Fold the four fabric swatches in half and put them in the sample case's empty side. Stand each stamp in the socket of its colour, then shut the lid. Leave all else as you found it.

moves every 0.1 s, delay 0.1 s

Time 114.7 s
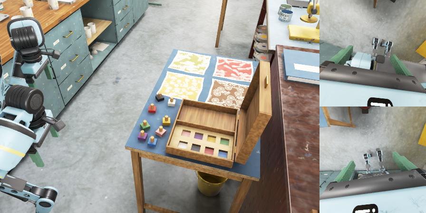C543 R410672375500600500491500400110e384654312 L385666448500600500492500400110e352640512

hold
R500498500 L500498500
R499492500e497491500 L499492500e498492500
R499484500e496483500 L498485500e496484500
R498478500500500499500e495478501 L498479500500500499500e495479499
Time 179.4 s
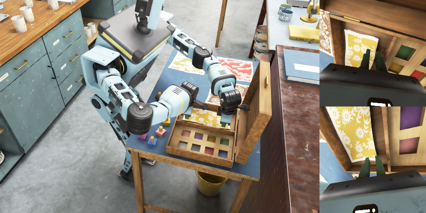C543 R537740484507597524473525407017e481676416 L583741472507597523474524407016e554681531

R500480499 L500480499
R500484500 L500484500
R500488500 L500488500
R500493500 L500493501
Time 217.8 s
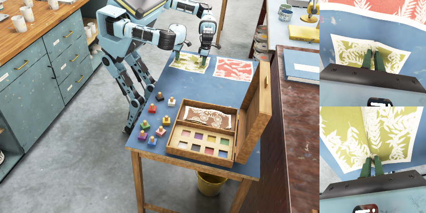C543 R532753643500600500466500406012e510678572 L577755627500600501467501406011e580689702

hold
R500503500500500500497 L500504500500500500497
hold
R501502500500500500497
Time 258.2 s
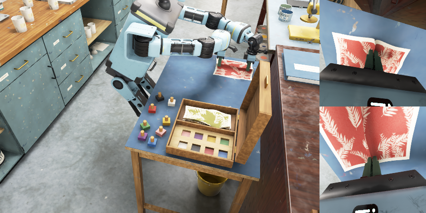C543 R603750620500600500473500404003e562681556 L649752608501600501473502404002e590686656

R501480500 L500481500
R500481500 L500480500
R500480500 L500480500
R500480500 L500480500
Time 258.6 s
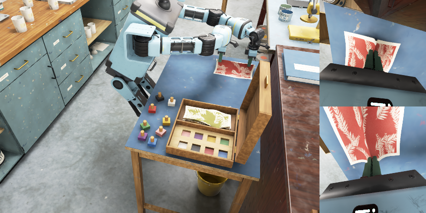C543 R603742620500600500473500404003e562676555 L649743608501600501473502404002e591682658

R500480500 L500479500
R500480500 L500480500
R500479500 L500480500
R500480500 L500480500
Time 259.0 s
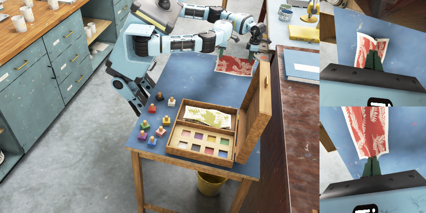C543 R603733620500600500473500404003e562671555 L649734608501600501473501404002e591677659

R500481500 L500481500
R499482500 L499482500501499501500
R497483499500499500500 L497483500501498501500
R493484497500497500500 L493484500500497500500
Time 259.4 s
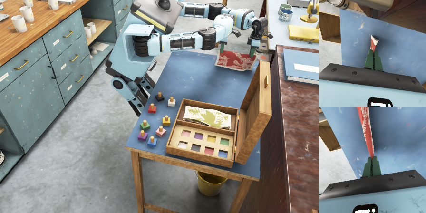C543 R602723620500600500473500404003e562666554 L649725608500600502474502403002e591672658

R488485496500497500500 L489485501500497500500
R485486495500497500500 L487486502500497501500
R484488495500496501500 L486487502500496501500
R484490495500496501500 L486489501500495501500
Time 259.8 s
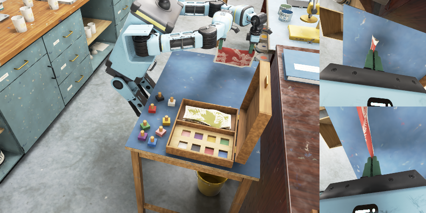C543 R598717618501600500477500403003e562663550 L645719608500600502478502403002e592670663

R484490494500496500500 L485491501500496501500
R483490494500496500500 L484491502501496500500
R482492494500495501500 L484492502500495500500
R482494494500495501500 L483493502500495500500
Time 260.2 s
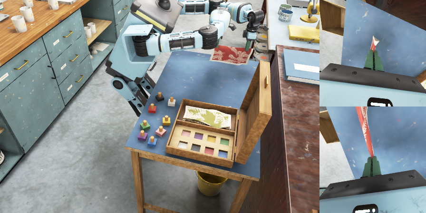C543 R591713616500600500484500401003e562660544 L638715608500600502484502401002e592669668

R482494494500496500500 L483494502500496501500
R482495494500496500500 L483495502500496501500
R481496494500495501500 L483496501500495500500
R481497493500494501500 L482496501500494500500
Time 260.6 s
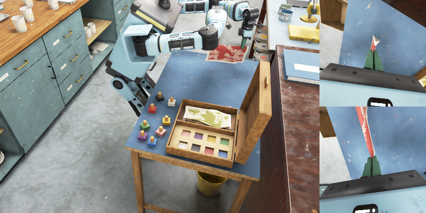C543 R583710613500600500490501400003e561658539 L630712609499600502491502400002e592668673

R482497494500494500500 L482496502500495500500
R484497494499495500500 L484498502500496500500
R485498495499496500500 L486499502500496501500
R489499496500497500500 L489499501500497501500
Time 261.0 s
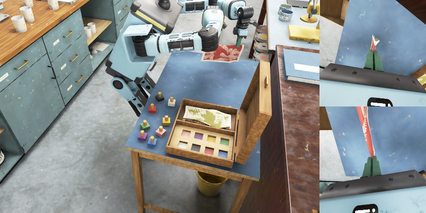C543 R575709610500600500499500400003e560657535 L623711610500600502499502400002e591668678

R493500497 L493499501500498500500
R496501499500499501500 L497500500
hold
hold
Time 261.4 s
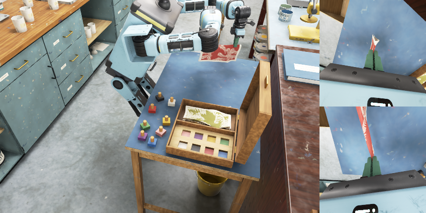C543 R571708609500600500502500400003e560657533 L619710610500600501502501400002e591668679

hold
hold
L499500500500499500500
hold
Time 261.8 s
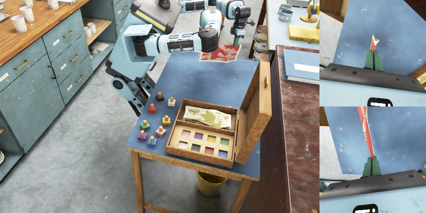C543 R571709609500600500502500400003e560657533 L620710610499600501502501400002e591668679

hold
hold
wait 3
B500497498
B500492495
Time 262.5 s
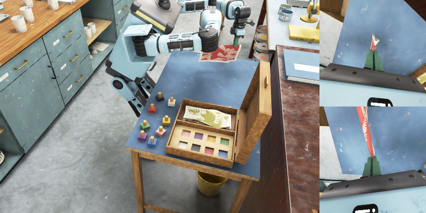C543 R571709609500600500502500400003e560657533 L619710610499600501503501400002e591668679

B501487492
B501483489
B501480487
B500476485
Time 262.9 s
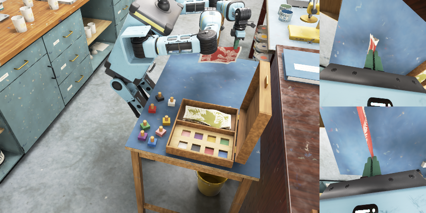C543 R570709602500600500500500400003e557657526 L618710602499600501501501400002e592668672

B500473483
B501470481
L500500499 B501467479
B501465478
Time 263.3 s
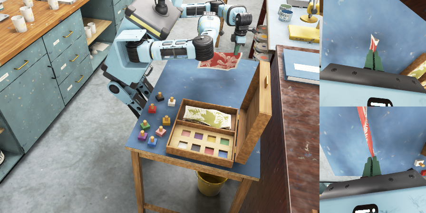C543 R567708586500600500494500400003e550657511 L615710583499600501495501400002e592668655

B501464477
B500463476
B500463476
B501463476
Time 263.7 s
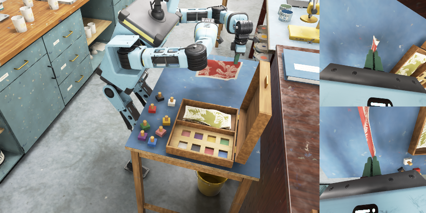C543 R562709564500600500487500401003e539657491 L609710558499600502488502401002e591668631

B501463476
B501465477
B501467479
B500469480
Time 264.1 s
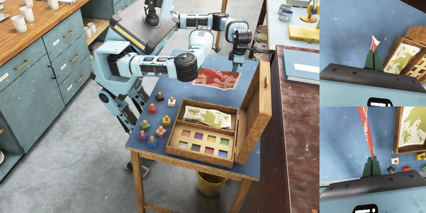C543 R554709542500600500480500402003e527657471 L601710533500600502481502402002e589668607

B500471482
B501474484
B501478486
B500482488
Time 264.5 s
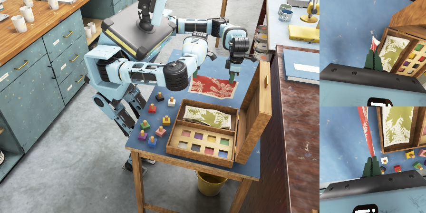C543 R547709526500600500475500403003e516657456 L593710514500600502476502403002e585668588

B500486491
B501490494
B501495496
R501500500
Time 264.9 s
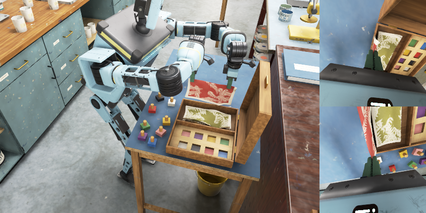C543 R543708518500600500472500404003e510657449 L589710504500600502473502404002e583668579

hold
hold
hold
hold
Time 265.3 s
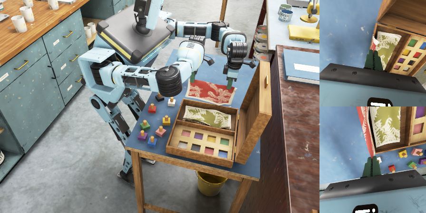C543 R543708517500600500472500404003e509657448 L589710504500600502473501404002e583668578

R500500500
hold
hold
hold
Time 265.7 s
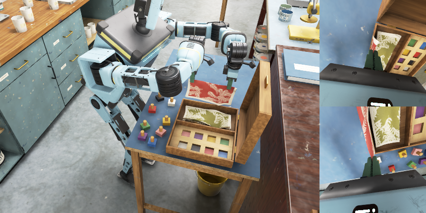C543 R543708517500600500472500404003e509657448 L589710504500600502473501404002e583668578

hold
hold
hold
hold
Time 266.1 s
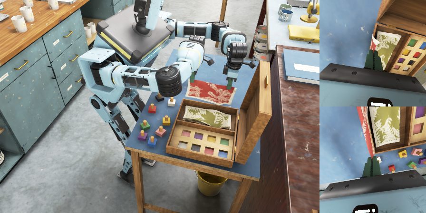C543 R543708517500600500472500404003e509657448 L589710504500600502473501404002e583668578

hold
hold
hold
hold
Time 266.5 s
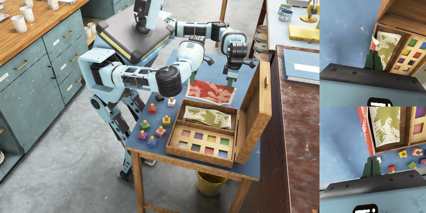C543 R543708517500600500472500404003e509657448 L589710504500600502473501404002e583668578

hold
R502500503 L502500503
R505501506 L505501506
R508503509 L508502509499500500500
R509504510 L509504511
R508505509 L509505511
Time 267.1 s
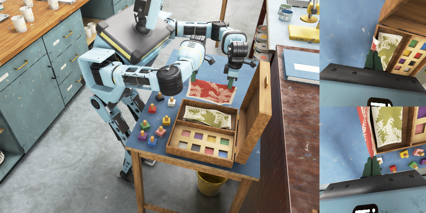C543 R545709519500600500472500404003e511658451 L591711506500600501473501404002e584669581

R507506508500499499500 L507506509
R504507506 L504507506499500500500
R502508504 L502508504
R501510503 L502511503
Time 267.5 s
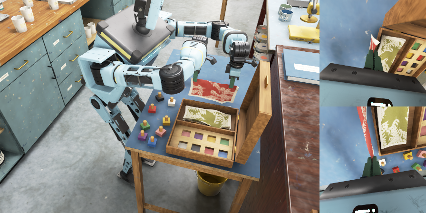C543 R548712523500600500473500404003e513659454 L594713510500600500473500404002e584670585

R501513503 L501514502
R501515502 L501515502
R500514501 L501513501
R499510499 L500510499
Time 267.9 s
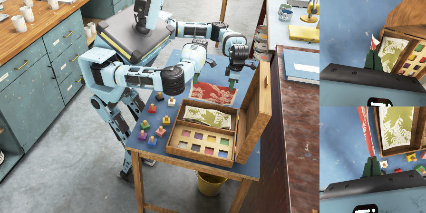C543 R548717524500600500473500404003e514662455 L594719511500600500473500404002e584673587

R499508497501500500500 L498508497501500499500
R498506493 L498506493
R497505490501500500500 L497505489501500500500
R496504487 L496504487501500500500
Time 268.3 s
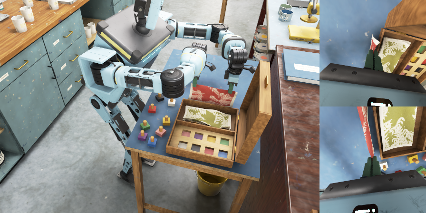C543 R548721523500600501473501404003e513664454 L594723510501600501473501404002e584675585

R496504485501500500500 L495504486
R496504485502500500500 L496504485501500499500
R496504486 L496504485
R496504487502500499500 L496504487502500499500
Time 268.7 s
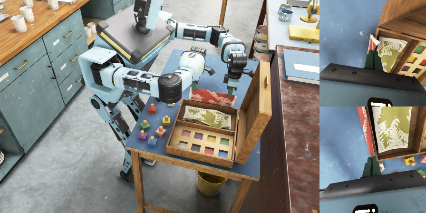C543 R546723517501600503473503404003e510666447 L592725504501600502473502404002e583675579

R496504488502500499500 L496505489503500499500
R496504489503500499500 L496504489503500499500
R497505489503500499500 L497504489503500499500
R497505489503500499500 L497504489503500499500
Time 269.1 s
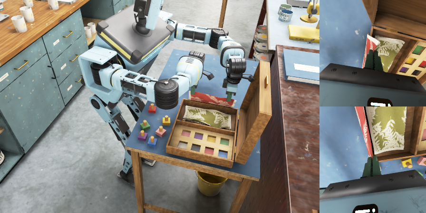C543 R545725511502600506473507404003e506668440 L591727498502600506473506404002e582676571

R497504489503501499500 L497505489503500499500
R497504489504500499500 L496505489503500499500
R497505489503500500500 L496505489503500499500
R496505489503500500500 L496504488503500499500
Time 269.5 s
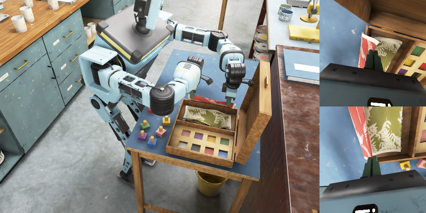C543 R543727506504599511473512404003e502671434 L589729494503599511473511404002e579676564

R496504489503500499500 L497504489504500499500
R497504489504500499500 L497505489504501499500
R497505489504500499500 L497505488503501499500
R497505489504500499500 L497505488503500499500
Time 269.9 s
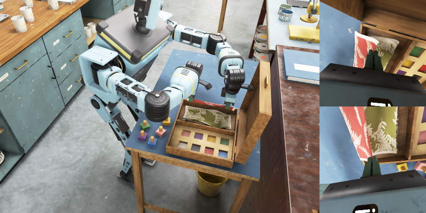C543 R542729502504599516473517405003e497673429 L588730489505599516473517405002e575676556

R497505489503500499500e487502488 L496505489503500499500
R497505489503500499500 L496506490503500499500
R497505490503500499500 L497506490503500499500
R497507490503500499500 L497507490503500499500
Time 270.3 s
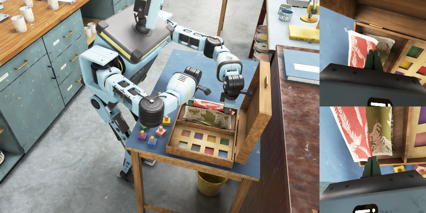C543 R541731497506598521474522406003e491675423 L587733484506598521473522406002e571676548

R497508491503500499500 L497507491503500499500
R497508492 L497508493502500499500
R498507494502501500500 L498508494502500499500
R499506496 L499506495
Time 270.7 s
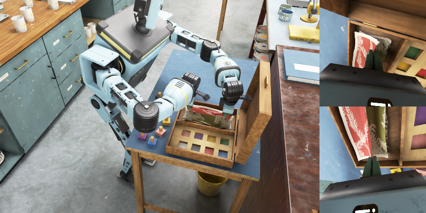C543 R539734493507597525474526407003e487678420 L585736480507597525474526407002e566677541

R500504497501500499500 L499504496501500500500
R500502498
L500501500
hold
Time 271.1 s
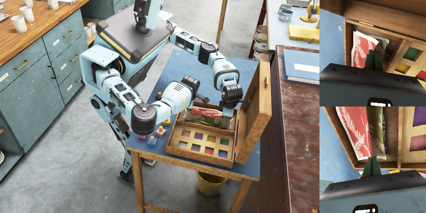C543 R539736491508596527474528408003e485680418 L585738478508596526474528408002e563678538

hold
hold
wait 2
Le500507500
hold
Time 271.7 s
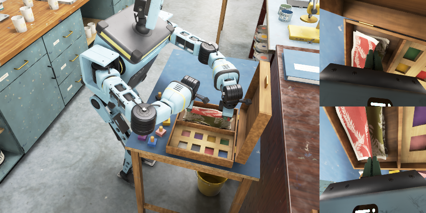C543 R539736491508596526474528408003e485680418 L585738478508596526474528408002e563680538

R500501500 L500501500e499508499
R500502498 L500502498
R499505497501500500500 L498505497501500500500
R498506496 L498506495
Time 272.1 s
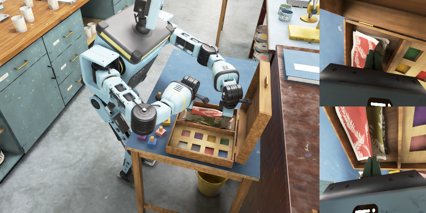C543 R539736491508596526474528408003e484680418 L585738478507596526474527407002e563682538

R498507495501500500500 L498508494
R498508494 L498508494501500500500
R499508494501500500500 L498508495
R499508495 L499508495501500499500
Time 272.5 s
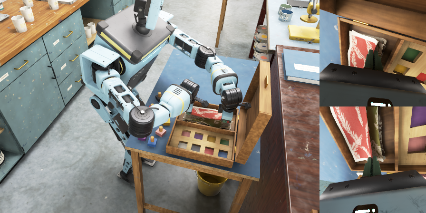C543 R538739489508596528474529408003e482682417 L584741476507596528474529408002e559683534

R498508496501500500500 L499508495
R498507496501500500500 L498507496
R499505496 L499506497501500500500
R500504498501500500500 L500504497
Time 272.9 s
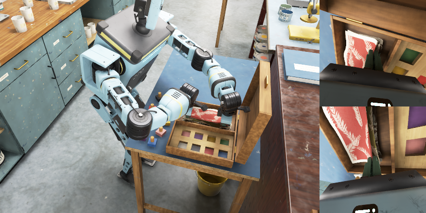C543 R538743487508595529474530408003e480684416 L584745474508595529474530408002e554684530

R500503499 L499502498
hold
hold
hold
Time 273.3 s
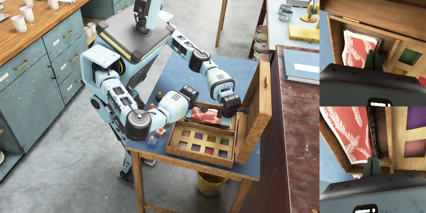C543 R538744486508595530474531409003e479685415 L583746473508595529474531408002e551684528

hold
R500499500500500500513 L500501500500500500514
hold
R500500500 L500500500
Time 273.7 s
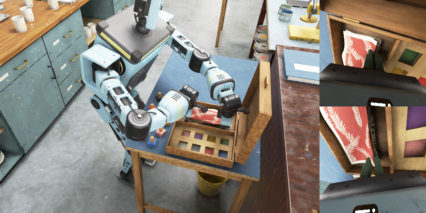C543 R538744486508595530474531409016e479685415 L583746473508595529474530408012e551684528

hold
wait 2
R500498500 L500498499
R500496499499500500500 L500496499
R499493498498500500500 L500492498499500500500
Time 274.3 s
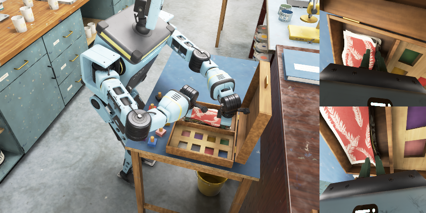C543 R538744486508595530474531409016e479685415 L583745473508595529474531408016e551684528

R499490497498500500500 L500489498498500501500
R499487497498500501500 L499487497497500501500
R499485496497500501500 L498486496497500501500
R499484497497500501500 L499484497497500501500
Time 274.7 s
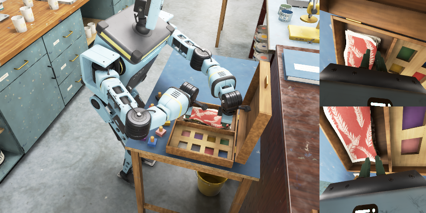C543 R537739485507596527474528408016e479682415 L583741472508596527474528408016e553682529

R499482497498500501500e502486500 L499482498
R499484498498499501500e502486500 L500483499498500501500
R499488499497498500500 L500488500497500501500
R499492500497497500500 L500491503
